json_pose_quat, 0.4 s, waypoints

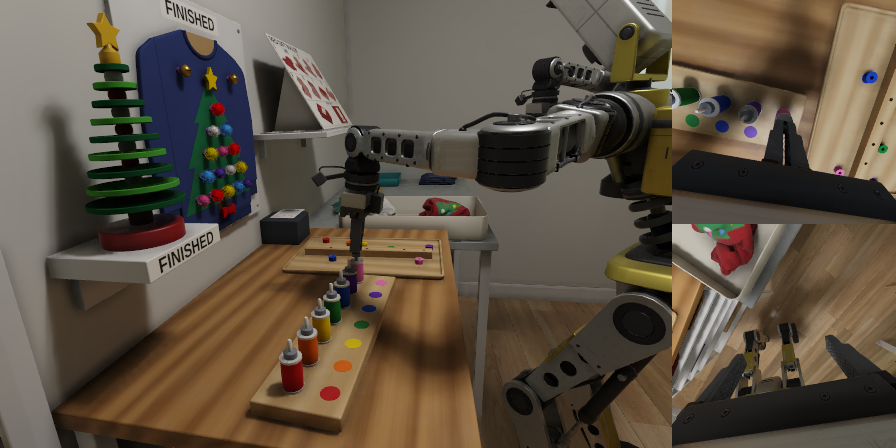R 307 -151 245, 0 0 -100, 0 -100 0, 110. L 309 541 101, 9 7 -99, 60 -80 0, 5. Base. Camera -279 989 356, 80 -54 -27, -58 -82 -5
{"right": {"position": [0.307, -0.151, 0.245], "rotation": [0.000, -1.000, 0.000, 0.000], "gripper": 0.110}, "left": {"position": [0.309, 0.541, 0.101], "rotation": [0.020, -0.946, -0.318, -0.055], "gripper": 0.005}, "base": [0.000, 0.000, 0.000]}

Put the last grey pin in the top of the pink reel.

{"left": {"position": [0.308, 0.541, 0.091], "gripper": 0.000}}
